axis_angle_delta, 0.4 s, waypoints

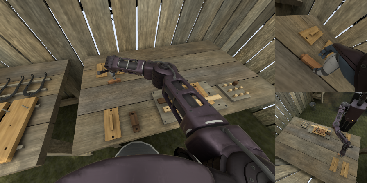R 602 130 65, -1 -1 -100, 97 25 -1, 41, tips 12 12 104, 20 66 106, 5 66 105, -8 34 55, -18 33 50. Base. Camera 124 -5 536, 58 -4 -82, -7 -100 0

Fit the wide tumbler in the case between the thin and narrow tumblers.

position: 0.3 0.2 -0.8; rotation: 0.16 -0.33 -0.93 0.7; gripper: 4.2; thumb: 0.1 0.2 0.0; index: 0.0 -0.1 0.0; middle: 0.0 -0.1 0.0; ring: 0.0 0.0 0.0; little: 0.0 0.0 0.0
base: 0.0 0.0 0.0
